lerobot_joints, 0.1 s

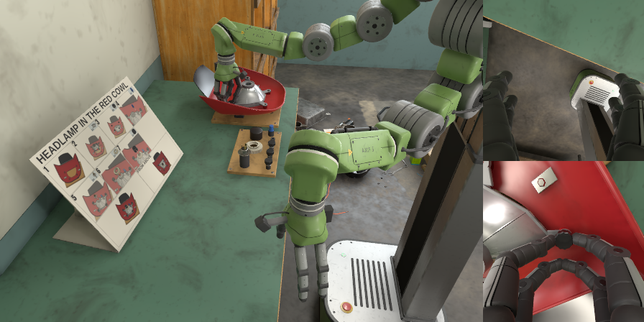R joints 4 42 10 47 137 123 74, 655 -236 57, 0 0 -100, 51 86 0, 17, tips 17 -15 146, 18 17 146, -18 3 141, -18 -6 142. L joints 48 -18 86 43 56 -142 119, 362 506 126, 0 0 -100, 36 -93 0, 126, tips 18 74 147, 18 -74 147, -18 -74 147, -18 74 147. Torso joints 773. Base. Camera 386 979 730, 14 -78 -61, -99 -17 -2
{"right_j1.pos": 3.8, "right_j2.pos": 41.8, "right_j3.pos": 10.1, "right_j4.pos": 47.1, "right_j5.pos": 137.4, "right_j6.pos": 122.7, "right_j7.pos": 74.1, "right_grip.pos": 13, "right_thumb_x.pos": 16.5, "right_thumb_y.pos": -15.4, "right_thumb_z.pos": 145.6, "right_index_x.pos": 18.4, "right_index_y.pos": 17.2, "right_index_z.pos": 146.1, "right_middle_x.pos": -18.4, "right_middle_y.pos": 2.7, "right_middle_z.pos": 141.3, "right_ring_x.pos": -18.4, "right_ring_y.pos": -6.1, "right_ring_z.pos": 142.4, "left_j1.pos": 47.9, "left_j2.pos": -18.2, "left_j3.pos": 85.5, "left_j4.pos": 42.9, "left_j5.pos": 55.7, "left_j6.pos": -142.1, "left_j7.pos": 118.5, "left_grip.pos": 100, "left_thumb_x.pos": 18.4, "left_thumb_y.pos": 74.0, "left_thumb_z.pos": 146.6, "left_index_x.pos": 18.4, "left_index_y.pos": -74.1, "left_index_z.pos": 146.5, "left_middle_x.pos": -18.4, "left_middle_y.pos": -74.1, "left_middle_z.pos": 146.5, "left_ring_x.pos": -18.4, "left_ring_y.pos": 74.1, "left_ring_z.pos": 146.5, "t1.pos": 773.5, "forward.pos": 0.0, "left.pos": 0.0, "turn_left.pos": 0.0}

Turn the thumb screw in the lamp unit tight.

{"right_j1.pos": 3.7, "right_j2.pos": 42.1, "right_j3.pos": 9.9, "right_j4.pos": 47.1, "right_j5.pos": 137.5, "right_j6.pos": 122.6, "right_j7.pos": 75.1, "right_grip.pos": 10, "right_thumb_x.pos": 16.5, "right_thumb_y.pos": -16.5, "right_thumb_z.pos": 145.6, "right_index_x.pos": 18.4, "right_index_y.pos": 17.8, "right_index_z.pos": 146.7, "right_middle_x.pos": -18.4, "right_middle_y.pos": 3.3, "right_middle_z.pos": 141.9, "right_ring_x.pos": -18.4, "right_ring_y.pos": -6.6, "right_ring_z.pos": 143.0, "left_j1.pos": 47.9, "left_j2.pos": -18.0, "left_j3.pos": 85.4, "left_j4.pos": 42.8, "left_j5.pos": 55.6, "left_j6.pos": -142.1, "left_j7.pos": 118.5, "left_grip.pos": 100, "left_thumb_x.pos": 18.4, "left_thumb_y.pos": 74.0, "left_thumb_z.pos": 146.6, "left_index_x.pos": 18.4, "left_index_y.pos": -74.1, "left_index_z.pos": 146.5, "left_middle_x.pos": -18.4, "left_middle_y.pos": -74.1, "left_middle_z.pos": 146.5, "left_ring_x.pos": -18.4, "left_ring_y.pos": 74.1, "left_ring_z.pos": 146.5, "t1.pos": 773.5, "forward.pos": 0.1, "left.pos": 0.1, "turn_left.pos": 0.0}
